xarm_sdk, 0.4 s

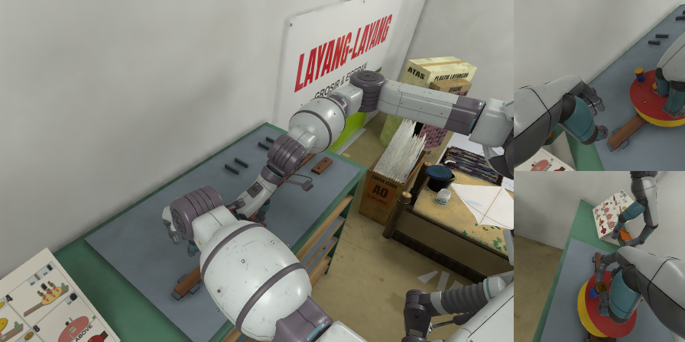R 719 221 952, 0 0 -100, 56 83 0, 2, tips 13 41 133, 37 72 134, 9 55 88. L 833 373 1002, -1 0 -100, -89 45 1, 34, tips 21 -31 153, 34 -85 154, 9 -86 154. Base. Camera 499 808 1677, 27 -73 -63, -92 -39 7
right.set_servo_cartesian([719.2, 220.6, 952.4, -179.9, 0.0, 145.7])
right.set_gripper_position(11)
right.move_thumb(13.1, 41.4, 133.0)
right.move_index(36.5, 71.7, 134.5)
right.move_middle(8.5, 55.0, 88.0)
left.set_servo_cartesian([832.8, 373.4, 1001.9, 179.2, -0.3, -116.7])
left.set_gripper_position(242)
left.move_thumb(20.9, -31.0, 153.2)
left.move_index(33.9, -85.1, 154.2)
left.move_middle(9.1, -85.6, 154.4)
base.move(0.0, 0.0, 0.0)

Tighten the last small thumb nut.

right.set_servo_cartesian([719.0, 220.8, 952.0, -179.9, 0.0, 145.7])
right.set_gripper_position(0)
right.move_thumb(24.6, 44.2, 130.0)
right.move_index(28.0, 69.6, 131.8)
right.move_middle(8.5, 55.0, 87.7)
left.set_servo_cartesian([832.8, 373.5, 1001.8, 179.2, -0.3, -116.7])
left.set_gripper_position(241)
left.move_thumb(21.0, -31.1, 153.2)
left.move_middle(9.0, -86.1, 154.3)
base.move(0.1, 0.0, 0.0)
